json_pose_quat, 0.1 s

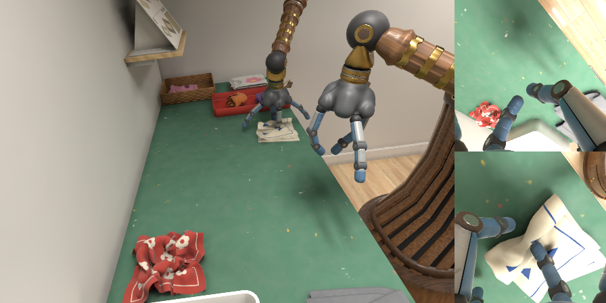R 636 -255 22, 0 -10 -99, -2 99 -10, 39, tips 0 -44 179, 140 0 161, 0 14 179, -140 0 160. L 599 293 218, 17 0 -98, -98 -2 -17, 15, tips 0 5 176, 139 0 161, 0 -29 179, -140 0 160. Base. Camera 869 934 644, 0 -85 -52, -99 7 -10
{"right": {"position": [0.636, -0.255, 0.022], "rotation": [0.000, -0.008, 0.999, -0.051], "gripper": 0.039, "thumb": [0.000, -0.044, 0.179], "index": [0.140, 0.000, 0.161], "middle": [0.000, 0.014, 0.179], "ring": [-0.140, 0.000, 0.160]}, "left": {"position": [0.599, 0.293, 0.218], "rotation": [0.061, -0.711, 0.698, -0.062], "gripper": 0.015, "thumb": [0.000, 0.005, 0.176], "index": [0.139, 0.000, 0.161], "middle": [0.000, -0.029, 0.179], "ring": [-0.140, 0.000, 0.160]}, "base": [0.000, 0.000, 0.000]}

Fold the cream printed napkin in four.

{"right": {"position": [0.637, -0.261, 0.029], "index": [0.139, 0.000, 0.161], "middle": [0.000, 0.015, 0.179]}, "left": {"position": [0.599, 0.294, 0.218], "index": [0.140, 0.000, 0.160]}}
